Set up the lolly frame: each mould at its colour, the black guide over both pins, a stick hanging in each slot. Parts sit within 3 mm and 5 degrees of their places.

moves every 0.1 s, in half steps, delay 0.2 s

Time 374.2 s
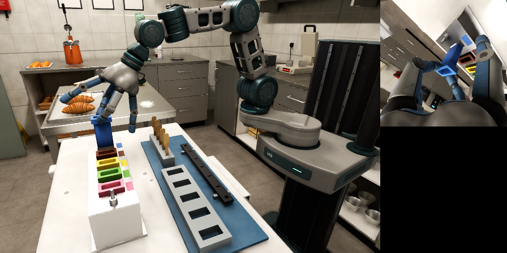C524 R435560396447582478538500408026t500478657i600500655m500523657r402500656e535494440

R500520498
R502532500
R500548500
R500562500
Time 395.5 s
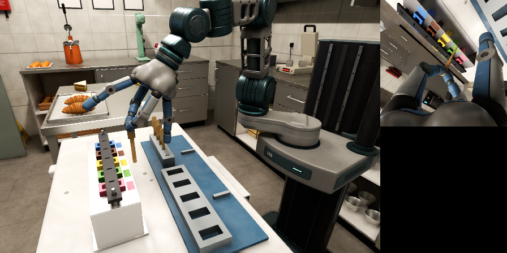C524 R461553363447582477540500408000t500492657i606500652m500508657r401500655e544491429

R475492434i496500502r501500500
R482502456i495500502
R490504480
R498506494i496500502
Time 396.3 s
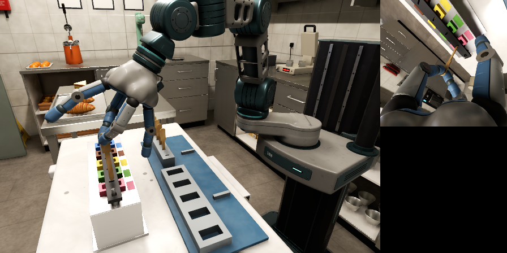C524 R455551348447582477540500408000t500492657i598500656m500508657r403500656e538495415

R498504498
R498506498
R500506500
R500508500
R500506500
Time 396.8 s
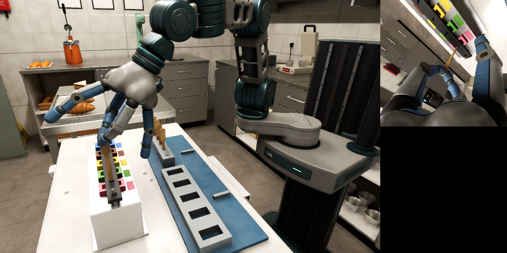C524 R455552348447581477540500408000t500492657i598500656m500508657r403500656e537495415

R500504500
hold
hold
hold
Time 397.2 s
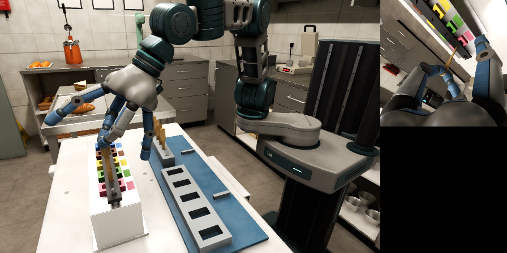C524 R455553348447581477540500408000t500492657i598500656m500508657r403500656e537495415

R502520500
R502542500
R500558500
R500562500
R502556500500498500500
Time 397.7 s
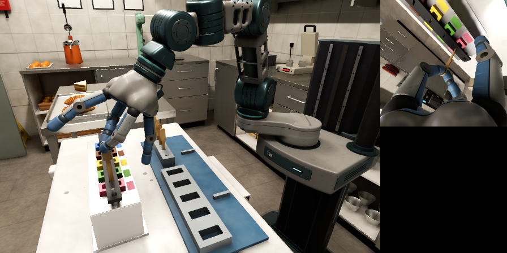C524 R455559348447581477540501408000t500492657i598500656m500508657r403500656e537496415

R502544502
R500524502
hold
hold
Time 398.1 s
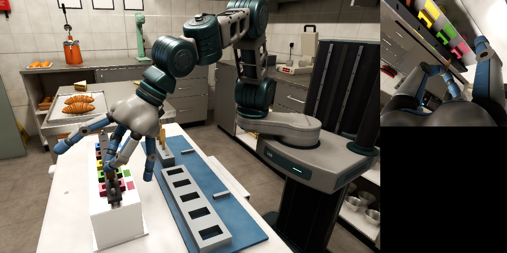C524 R455570348447581477540501409000t500492657i598500656m500508657r403500656e535497414

R500500500t500507497m500489494
Rt500502499m500496498
Rt500499500m500501500
Rt500497500m500503500
Rt500495500m500505500
Rt500494500i513500493m500507500r488500493
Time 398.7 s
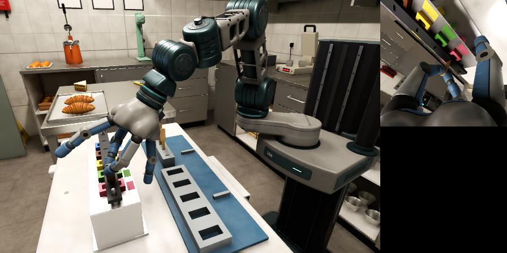C524 R455570348447581477541501409000t500490657i598500656m500509658r403500656e535497414

Rt500496500i515500491m500505500r485500492
Ri515500491r481500488
R500496500i514500490r485500489
R500482500i512500490r489500491
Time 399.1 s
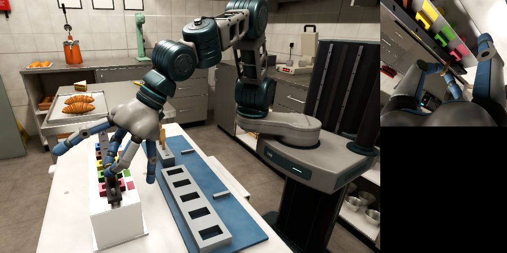C524 R455570348447581477541501409012t500484657i609500650m500515657r391500650e535497414

R502466504i509500492r493500495
R510462530
R517468560r498500498
R525482584
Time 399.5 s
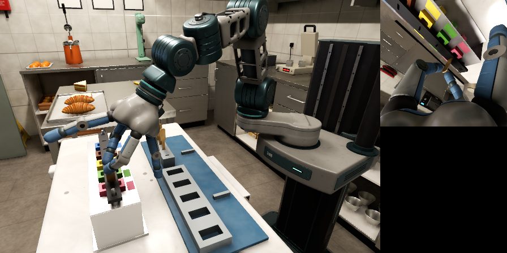C524 R456565350447581477541501409012t500484657i623500639m500516657r377500639e537495417

R529492594500502500500r499500499
R529500598i501500500
R529502600
R529506600500502498500
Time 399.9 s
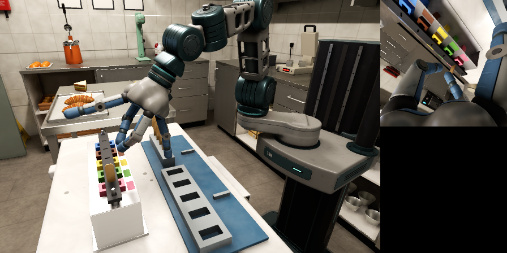C524 R461562369446581477540501408012t500484657i624500638m500516657r376500638e545491432

R529506600
R529510598500502500500
R529512598500502500500
R529516598500502498500
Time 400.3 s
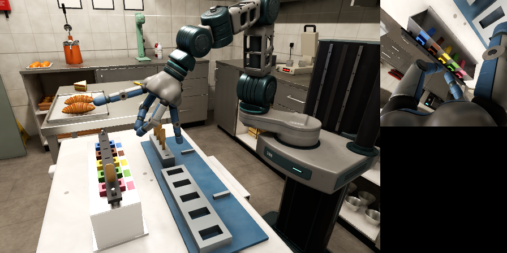C524 R466563387446581477539500408012t500484657i624500638m500516657r376500638e555488448

R529518598500502498500
R527524592
R525530584
R517534558
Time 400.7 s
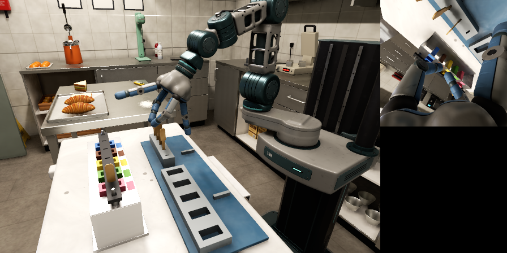C524 R473567408445581478538500407012t500484657i624500638m500516657r376500638e566488459

R510530534500502500500
R504518514
hold
R500500500
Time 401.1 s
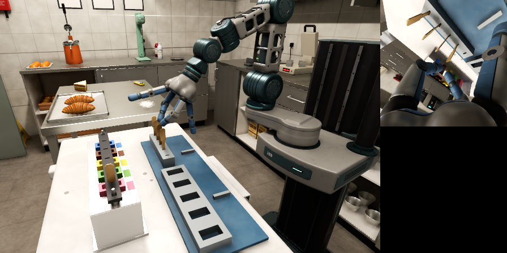C524 R476573419445581478537500407012t500484657i624500638m500516657r376500638e569488462

hold
hold
R498512500500494500500
R498524500500490500500
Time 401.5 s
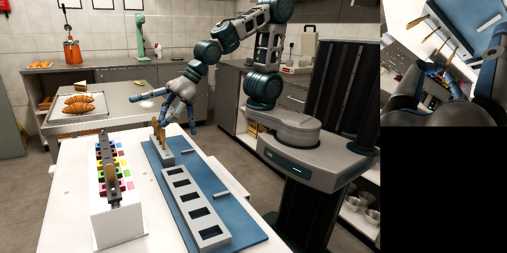C524 R476573419445581478537500407012t500484657i624500638m500516657r376500638e569488461

R498532502
R500532500
R500526500
R500516500
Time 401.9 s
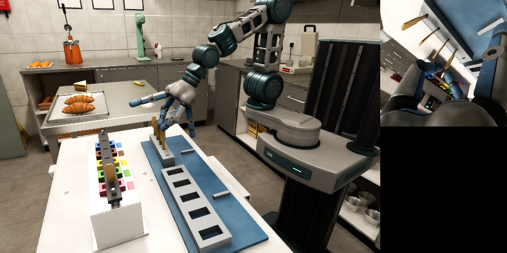C524 R475578419446581476541500409012t500484657i624500638m500516657r376500638e566488460

hold
R500502500
hold
hold
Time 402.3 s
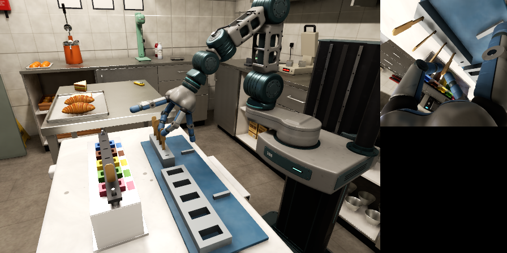C524 R476581419446581476541500409012t500484657i624500638m500516657r376500638e565488460

hold
Rt500504500m500495500
hold
Rt500504500m500495500
Rt500504500m500495500
Rt500504500m500495500
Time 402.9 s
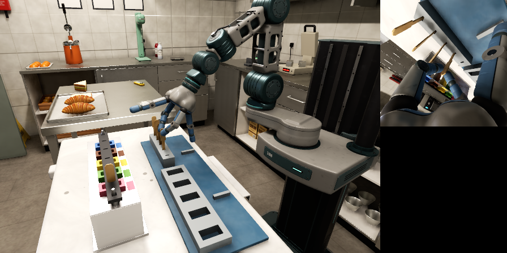C524 R475581419446581476541500409005t500488657i624500638m500512657r376500638e565488459

Rt500504500m500495500
R500488500t500501499m500496498
R500468500t500505497i498500502m500491494r502500502
R498450496t500509494i494500505m500486490r506500505
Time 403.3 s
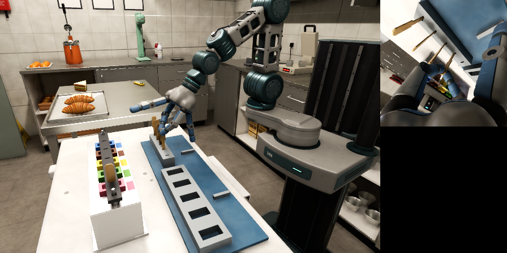C524 R475581419446581476541500409000t500490658i624500638m500509659r376500638e565488460

R492438486i493500506m500486491r507500506
R482438462t500509495i493500506m500486492r507500506
R469444432i493500505r507500505
R459452408i493500505r507500505
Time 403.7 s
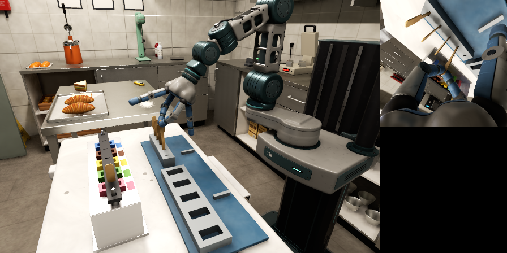C524 R474570417446581476541500409000t500491656i619500643m500507657r382500643e568488461

R455458400i493500505r507500505e439504453
R457462400i493500505r507500505
R459464400500502500500i493500505r507500505
R455464396
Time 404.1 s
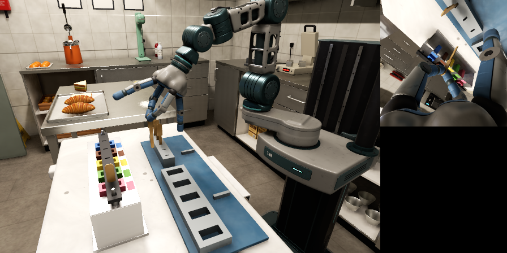C524 R466561398447581476541500409000t500491656i611500649m500508657r390500649e557489451

R455468396500502502500i498500501r501500500
R457470400i502500499r497500498
R457472402
R463482412i500500499r502500501
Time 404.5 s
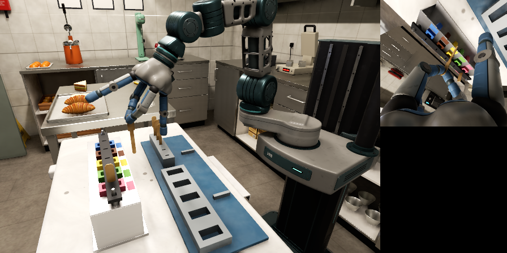C524 R457553377447581477540500408000t500491656i605500653m500508657r395500653e545491435

R473494436i501500499r502500501
R482502464i500500499
R492506486500500502500i496500502r502500501
Ri494500503r503500501
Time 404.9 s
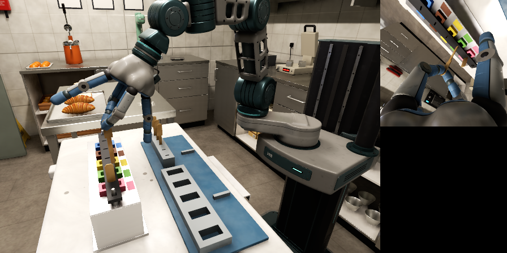C524 R450551361447581477540500408000t500491656i607500651m500508657r395500652e538493423

R502502500i493500504
Ri494500503r503500502
Ri495500502r505500502
hold
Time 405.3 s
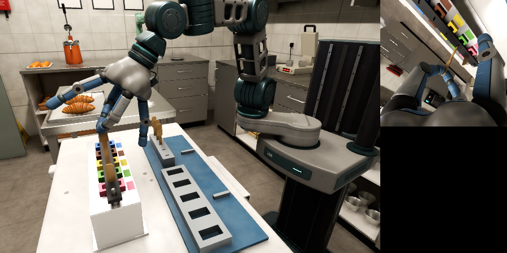C524 R450551360446581477540501408000t500491656i601500654m500508657r398500653e538494423

hold
R500502500
R500504500
R500506502
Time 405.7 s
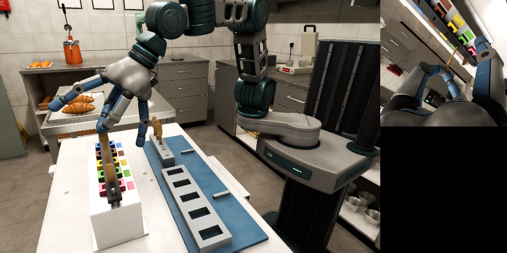C524 R450551360446581477540501408000t500491656i597500656m500508657r402500655e538494423

R500506502
R500508500
R500508500
hold
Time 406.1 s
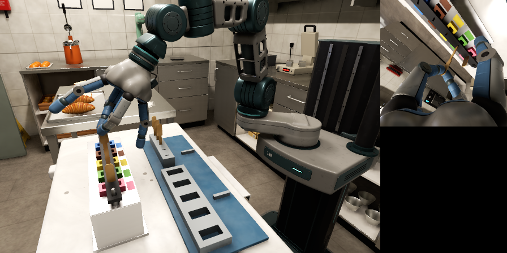C524 R450553360446581477540501408000t500491656i597500656m500508657r402500655e538494423

hold
hold
R500520500
R500540500
R500556498
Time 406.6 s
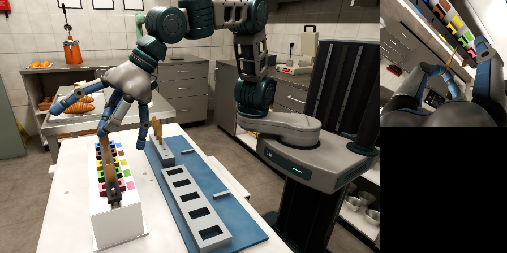C524 R450555360446581477540501408000t500491656i597500656m500508657r402500655e538494423

R502562498500498500500
R502558500
R500544500e490514498
R500524500
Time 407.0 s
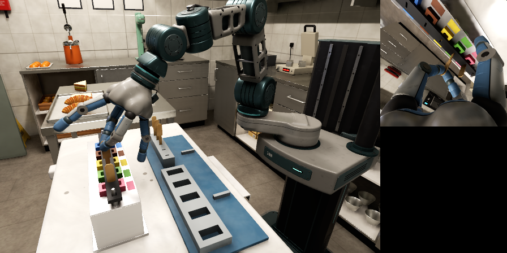C524 R450567360446581477540501409000t500491656i597500656m500508657r402500655e536495422

hold
hold
hold
hold
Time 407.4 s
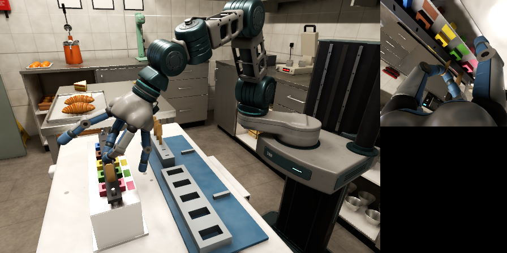C524 R450570360446581477540501409000t500491656i597500656m500508657r402500655e535497422

Rt500504498m500493496
Rt500501500m500499500
Rt500498500m500502500
Rt500496500m500504500
Rt500494499i508500496m500506499r492500496
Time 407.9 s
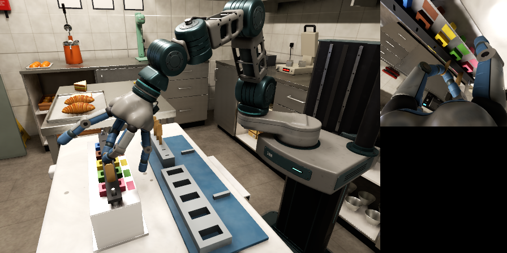C524 R450570360446581477540501409001t500490657i597500656m500509658r402500655e535497422

Rt500494500i515500492m500506500r486500492
Rt500498500i519500488r485500491
Rt500500501i517500489r486500491
R500490500i513500490r490500493
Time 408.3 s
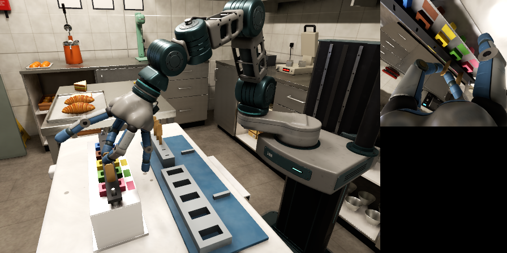C524 R450570360446581477540501409012t500484657i612500647m500515657r389500648e535497422

R500468500r491500494
R506458520i504500496r492500494
R519466556
R529480588
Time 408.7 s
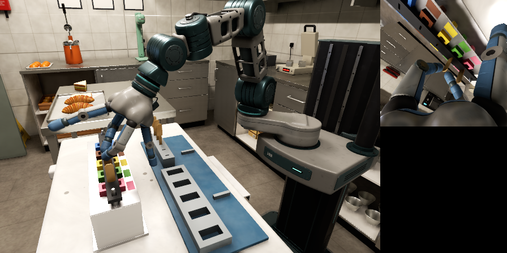C524 R450565361446581477540501408012t500485657i622500640m500516657r379500641e537495424

R533490606i501500499
R535500606500502498500
R537504608
R537506608500502498500
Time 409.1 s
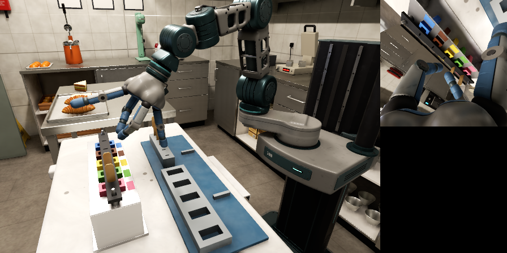C524 R457562381446581477540500408012t500485657i623500639m500516657r376500639e547491440

R535508608500502498500
R535514608
R535516606500502500500
R535522606
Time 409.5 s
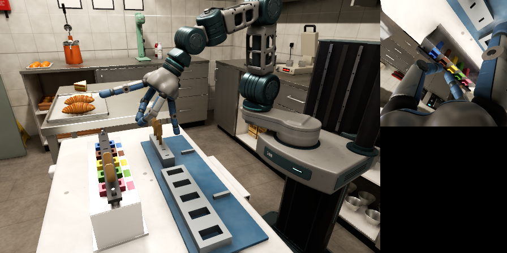C524 R464564404446581477539500408012t500485657i624500639m500516657r376500639e558489454

R533528600500502498500
R525534582500502498500
R517536554
R510528528
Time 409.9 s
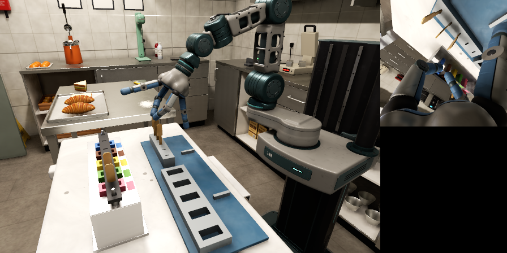C524 R471570425445581478537500407012t500485657i624500638m500516657r376500639e568488462

R504514510
hold
hold
R498510500500496500500
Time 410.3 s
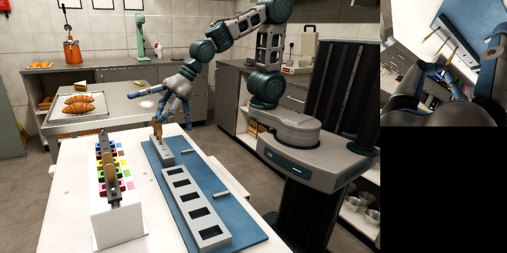C524 R472573428445581478537500407012t500485657i624500638m500516657r376500639e569488463

R498522502500490500500
R498532504
R498532500500496500500
R500526498
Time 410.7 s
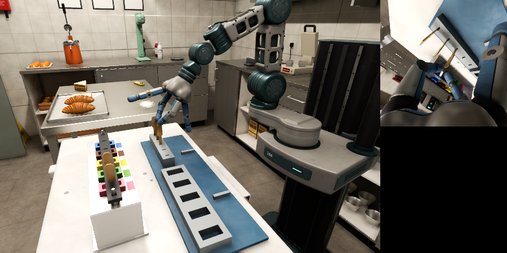C524 R472578429447581476541500409012t500485657i624500638m500516657r376500639e567489463

R500516500
R500508500
hold
hold
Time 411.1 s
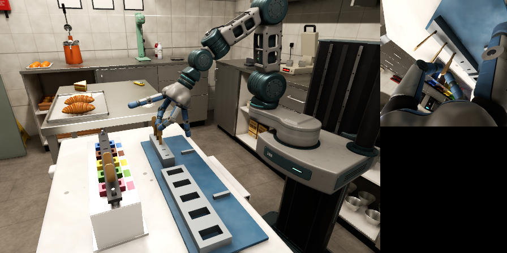C524 R472581429447581475542500409012t500485657i624500638m500516657r376500639e564489462

hold
Rt500505500m500495500
hold
Rt500505500m500495500
Rt500505500m500495500
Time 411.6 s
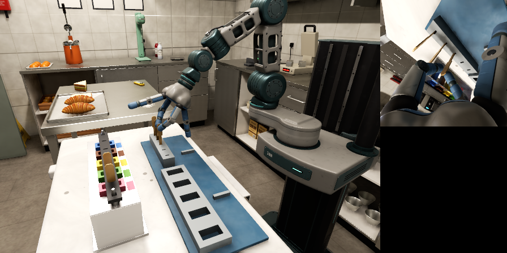C524 R472581429447581475542500409005t500488658i624500638m500513658r376500639e564489462

R500496500t500505500m500495500
R500478502t500501499m500498499
R500458500t500504497i499500501m500493496r501500500
R496442492t500507495i496500504m500487492r504500503
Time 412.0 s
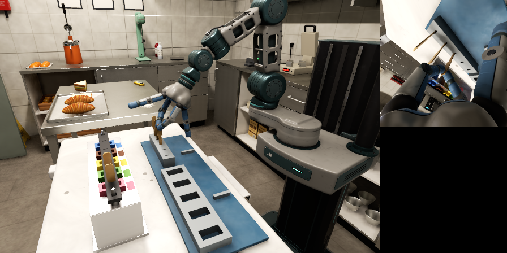C524 R472578429447581475542500409000t500491658i624500638m500510658r376500639e565489462

R488438478t500510494i493500506m500485491r507500506
R473442450i493500506r507500505
R461450424i493500506r507500505
R455456408502502500500i493500505r507500505
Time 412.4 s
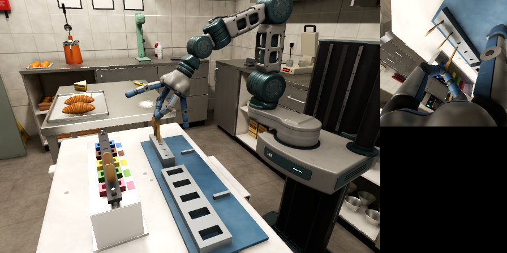C524 R469567424447581475542500409000t500492657i618500643m500509657r382500643e567488462

R453460403i494500504r507500505
R453460401500502500500i495500504r507500505
R453464401500502500500i493500504r507500504e439510447
R453466401r507500504
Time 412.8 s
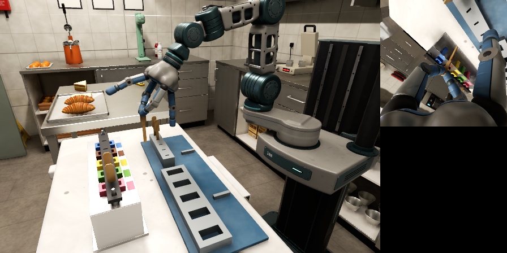C524 R460559404447581476541500409000t500493657i611500649m500509657r391500649e556489452

R455468402i497500502r508500504
R453472401i495500503
R455478408500502500500r505500503
R465488428i498500501r504500502
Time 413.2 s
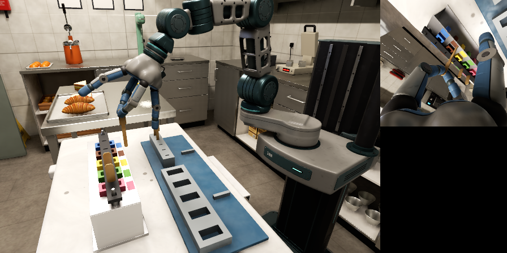C524 R450552383447582477540500408000t500493657i605500653m500509657r399500654e544491439

R477500450
R488506476i499500500
R496506494
hold
